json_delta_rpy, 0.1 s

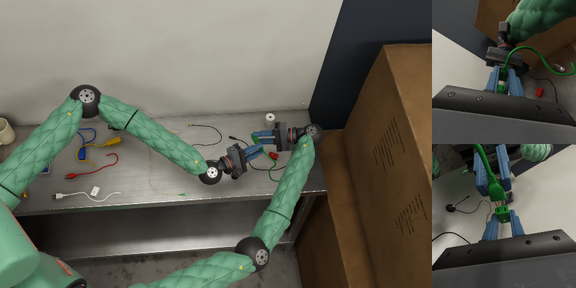R 943 -276 206, -43 87 -24, 15 33 93, 24. L 890 -315 231, 87 -49 4, -14 -33 -93, 20. Camera 71 -615 1624, 46 27 -85, 53 -85 2

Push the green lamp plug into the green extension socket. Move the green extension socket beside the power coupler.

{"right": {"grip": 0.00}, "left": {"grip": 0.00}}
